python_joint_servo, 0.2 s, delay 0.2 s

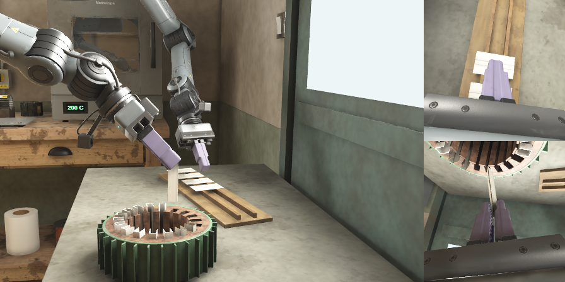R joints -7 58 -34 110 -5 -31 35, 453 -307 173, 68 16 -71, -49 83 -28, 9. L joints 22 41 -83 96 5 -23 -138, 382 67 77, 49 -51 -71, -73 -69 -1, 0. Torso joints 651. Base. Camera 785 -1033 353, -32 93 -18, 94 33 1
right.servo_j([-0.117, 1.020, -0.601, 1.916, -0.095, -0.537, 0.606])
right.gripper.move(0.009)
left.servo_j([0.380, 0.723, -1.443, 1.679, 0.079, -0.405, -2.403])
left.gripper.move(0.000)
torso.move(0.651)
base.move(0.000, 0.000, 0.000)

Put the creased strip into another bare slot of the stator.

right.servo_j([-0.209, 0.994, -0.480, 1.856, -0.086, -0.485, 0.968])
right.gripper.move(0.007)
